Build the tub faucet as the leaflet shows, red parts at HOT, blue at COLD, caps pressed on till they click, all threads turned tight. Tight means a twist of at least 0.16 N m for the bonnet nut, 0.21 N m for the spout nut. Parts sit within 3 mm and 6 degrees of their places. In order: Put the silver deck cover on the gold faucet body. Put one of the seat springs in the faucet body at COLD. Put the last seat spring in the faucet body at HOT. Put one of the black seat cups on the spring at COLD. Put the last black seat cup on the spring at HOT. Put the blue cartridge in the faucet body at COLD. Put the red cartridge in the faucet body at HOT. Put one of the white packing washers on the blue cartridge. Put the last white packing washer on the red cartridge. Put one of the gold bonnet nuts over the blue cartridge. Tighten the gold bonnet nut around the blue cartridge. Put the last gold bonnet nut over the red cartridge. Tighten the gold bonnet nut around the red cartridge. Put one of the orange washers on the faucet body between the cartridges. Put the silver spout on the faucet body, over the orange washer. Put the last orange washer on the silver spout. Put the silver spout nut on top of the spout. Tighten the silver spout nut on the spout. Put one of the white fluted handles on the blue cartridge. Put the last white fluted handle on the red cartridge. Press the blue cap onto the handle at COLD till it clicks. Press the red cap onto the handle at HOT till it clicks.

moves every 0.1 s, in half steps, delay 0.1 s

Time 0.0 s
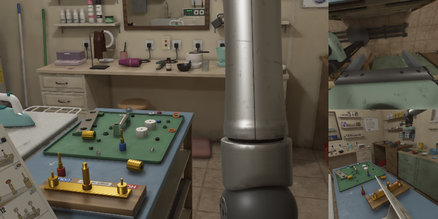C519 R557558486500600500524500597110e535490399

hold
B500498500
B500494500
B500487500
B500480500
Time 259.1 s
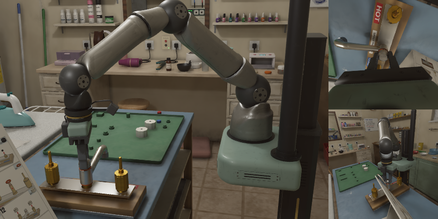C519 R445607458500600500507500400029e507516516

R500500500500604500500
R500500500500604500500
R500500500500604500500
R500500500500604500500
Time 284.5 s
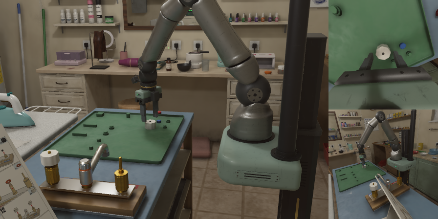C519 R483624591500600500566500575059e525499546

R500528500
R500524500
R500516500
R500510500
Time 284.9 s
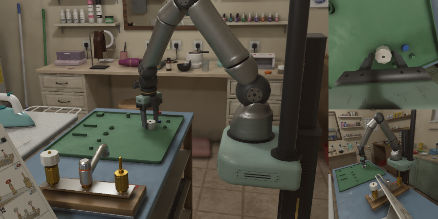C519 R483630591500600500566500575059e521501548

R500508500
hold
R500502500
R500500500500498500478
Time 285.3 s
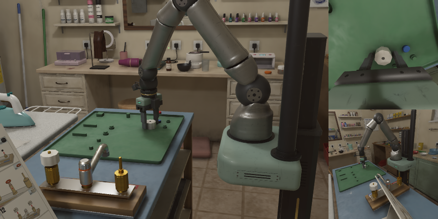C519 R483631591500600500566500575059e521502548

hold
hold
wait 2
R500500500500500502490
hold
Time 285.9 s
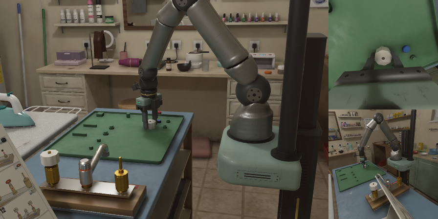C519 R483631591500600500566500575045e521502549

hold
hold
R500484498
R500470496
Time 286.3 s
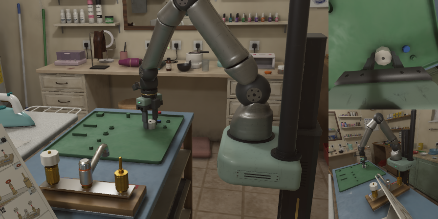C519 R483631591500600500566500575045e521502549

R497466478
R495468458500496498500
R494468430500486498500
R494468412500478500500
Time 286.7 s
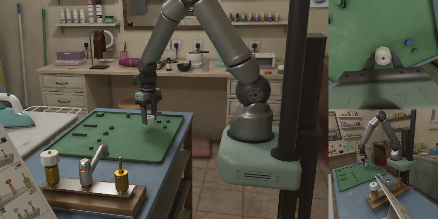C519 R482624584500600500564500577045e526498544

R491472406500470500500
R491476408500466500500
R489478411500464500500
R491478410498464500500
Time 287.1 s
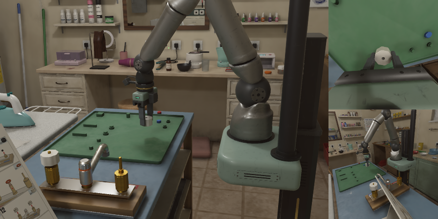C519 R481618564500600501544500590045e535493536

R492480412498462498500
R492480412500462498500
R490478413500464500500
R490478413500464500500
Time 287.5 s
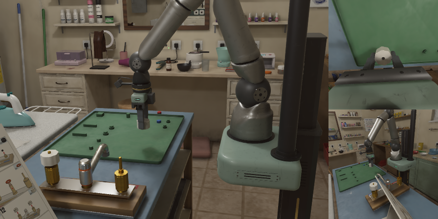C519 R479613544500600500517500599045e541491532

R492478412500462500500
R492478412498462500500
R492478412498464500500
R490480413500464500500
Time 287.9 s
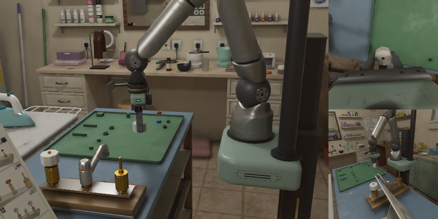C519 R477608525500600500489500599045e545490528

R492480412500462500500
R492480412498464500500e501504474
R492478412498464500500
R491478410500462500500
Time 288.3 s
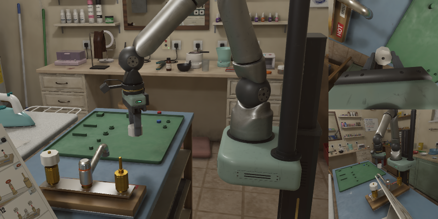C519 R475604506500600500462500592045e545490524

R490478413500462500500
R490480413500464500500
R492480412500464500500
R492478412500464500500
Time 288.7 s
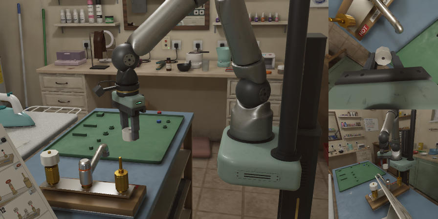C519 R473599486500600500437500578045e543491518

R491478410500464500500
R491478406498466500500
R491482410498472500500
R490486419500480500500
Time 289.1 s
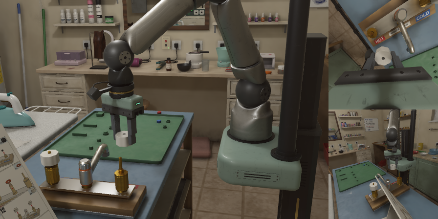C519 R471594466500600500419500558045e540494512

R493492436500490500500
R497498456500496500500
R499504474
R498506486
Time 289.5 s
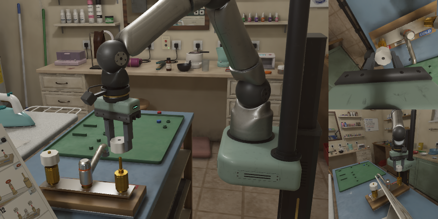C519 R470593454500600501415500552045e536498506

R499504494
R500502498
hold
hold
hold
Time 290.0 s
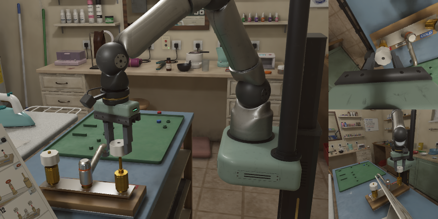C519 R470594453500600500415500552045e535499504

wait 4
R500512500
R500526500
R498532500
R498532500
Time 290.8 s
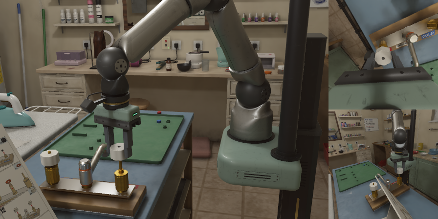C519 R470597452500600500415500552045e534500504

R500532500
R500530500
R500522500
R500514500
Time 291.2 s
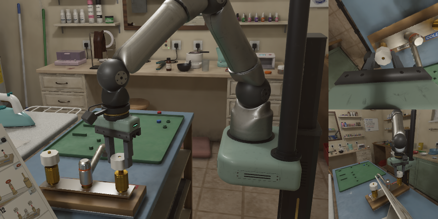C519 R470604453500600500415500552045e532502502

R502508500
hold
R500500500
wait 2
R500500500500500500510
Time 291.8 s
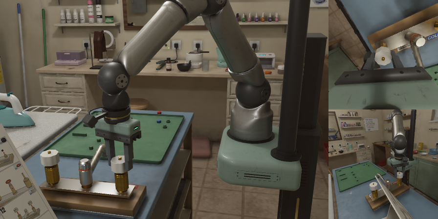C519 R470605452500600500415500552045e531502502

R500500500500500500509
hold
hold
R500490500
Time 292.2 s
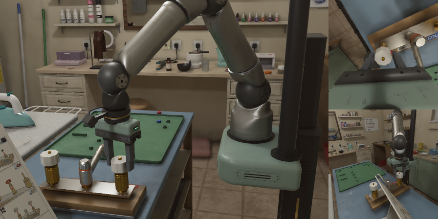C519 R470605452500600500415500552054e531502502

R500472500
R500458502
R500456504
R502464518
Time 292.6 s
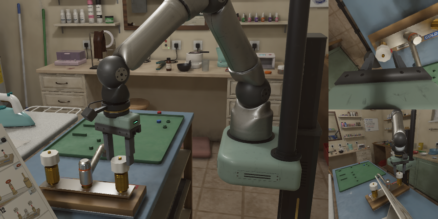C519 R470600453500600500415500552054e533501503

R505482542
R510498569
R513508591
R516514601
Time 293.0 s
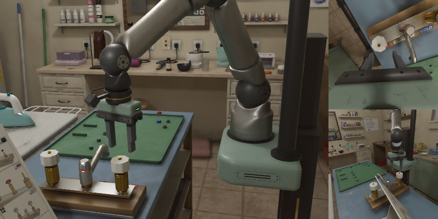C519 R471596461500600500415500552054e537497509

R517518607500498500500
R517520607500498500478e529482537
R515522607e526484531
R517522607
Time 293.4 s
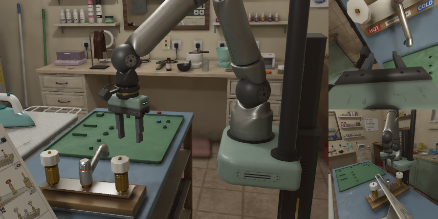C519 R475599485500600500414500552046e543492519

R515520607
R515520607
R517520607
R517520609
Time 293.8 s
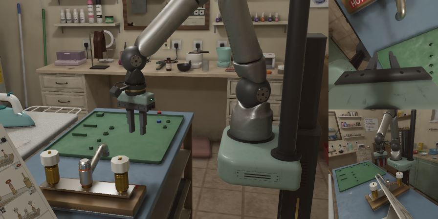C519 R478604508500600500414500551032e547489526

R517522607
R515522607
R515520607500498500500
R517520609
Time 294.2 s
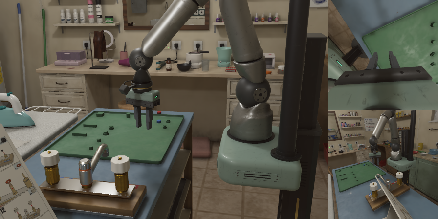C519 R481609532500600500414500551032e548488532

R515522607
R517522607502500500500
R517520607
R517520607
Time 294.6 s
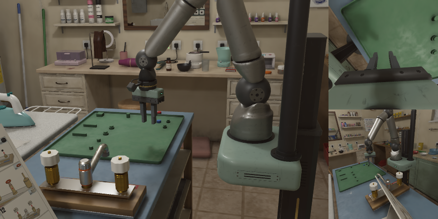C519 R485613555500600500414500551032e545489538

R515522607
R515520609
R515520609e468518540
R514520603
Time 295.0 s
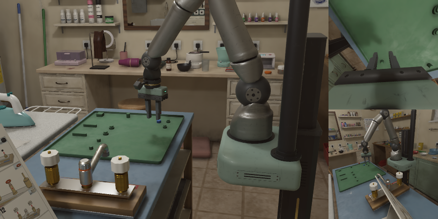C519 R488618579500600500414500551032e539492547

R513520593500498500500
R513516577
R509510557
R504506538
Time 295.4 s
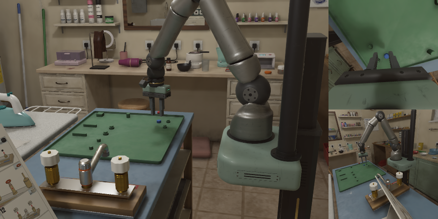C519 R491622600500600499413501550032e533496557

R503504524
R501502512
hold
hold
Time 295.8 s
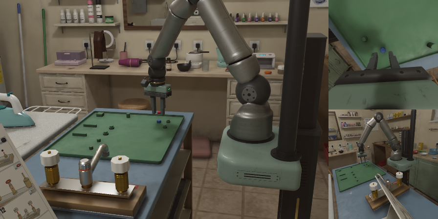C519 R492623606500600499413500550032e532498560

hold
R500500500
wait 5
R500516500
R502530498
R502534498
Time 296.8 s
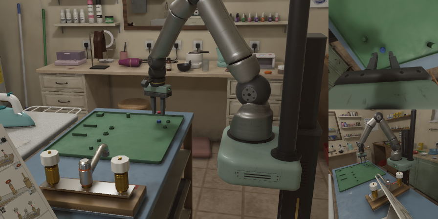C519 R492624606500600500413500550032e532498560

R500530498
R500522500
R500514500
R500508500
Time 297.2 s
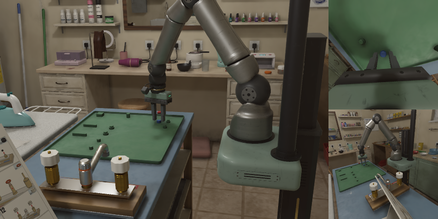C519 R492631605500600500413500550032e528501563

R500506500
hold
hold
R500500500500500500479
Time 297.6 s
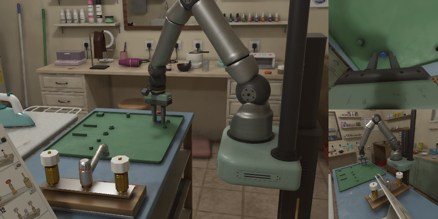C519 R492632605500600500413500550032e528502564

hold
hold
hold
hold
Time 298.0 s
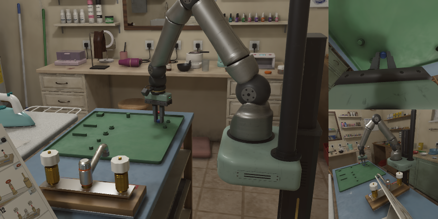C519 R492632605500600500413500550019e528502564

hold
R500484500
R498470496
R492464481
R481468462
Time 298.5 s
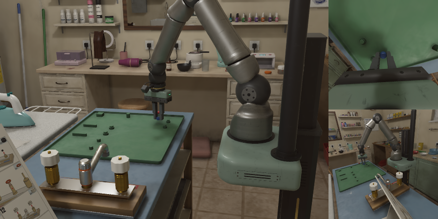C519 R492628605500600500413500550019e529500562

R468470437500496500500
R458472418500494500500e506484447
R453472411500490500500
R453474407500488500500
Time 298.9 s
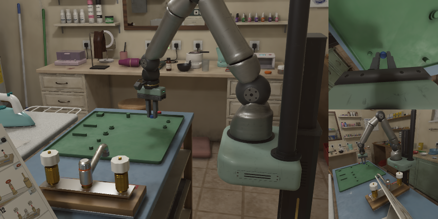C519 R484621590500600500412500547019e532496553

R453476407500488500500
R451478405500486500500
R451478407500486500500
R453476407498486500500
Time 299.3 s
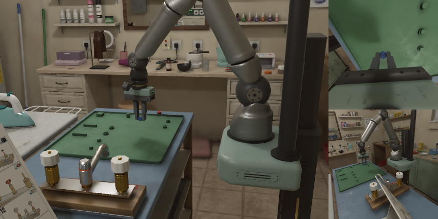C519 R474616569500600501407500538019e533494544

R453476407498486500500
R453478407500486500500
R453478407500486500500
R453476407500486500500
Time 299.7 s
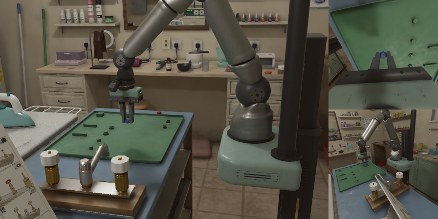C519 R463611549500600500404500528019e532494537

R453476407500488500500e484510464
R451476405498488500500e479512462
R451478405498486500500
R453478409500486500500
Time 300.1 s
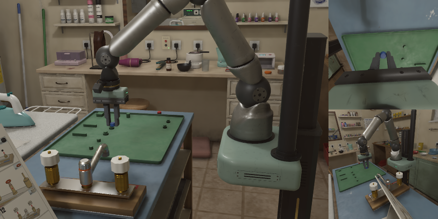C519 R453605528500600500402500518019e529496530

R453476407500486500500
R453476407500486500500
R451478407500486500500
R451478407498486502500
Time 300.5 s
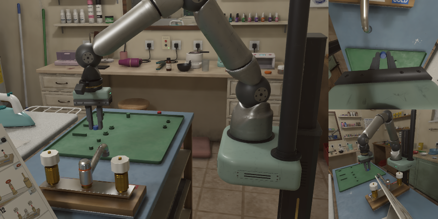C519 R443600507501600500400501508019e523501523

R453478407498486502500
R453476409500488500500
R453476405500488500500
R453478407500488500500
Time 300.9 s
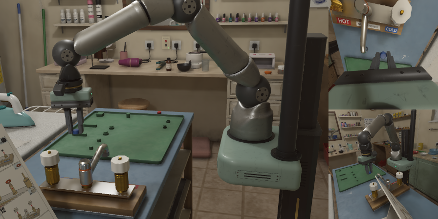C519 R432595487500600500400500498019e515508515

R458480416500492500500
R461484426498494500500
R471486445
R479490462
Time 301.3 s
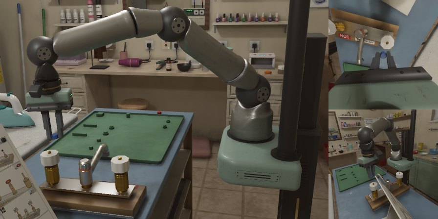C519 R423591469501600500400501491019e506521506

R487494475500500502500
R492498485
R497500494
hold
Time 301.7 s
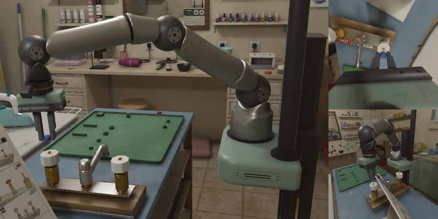C519 R421590464500600500400500491019e503527503

hold
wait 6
R500518500
R500534500
R500538502
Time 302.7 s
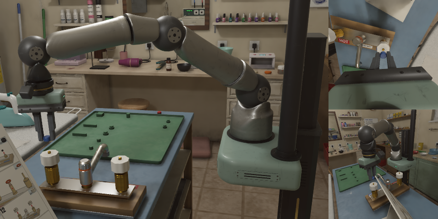C519 R421591464500600500400500491019e503527503

R500530502
R500522500
R500516500e501504492
R500512500
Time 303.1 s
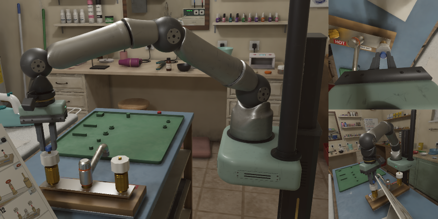C519 R421598465500600500400500491019e502527502

R500512500
R498514500
R500518500
R500518502
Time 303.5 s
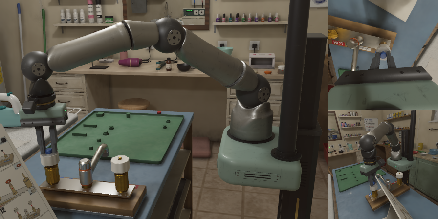C519 R421599464499600500400499491019e502528501

hold
R500508502
R500500500
R500494500
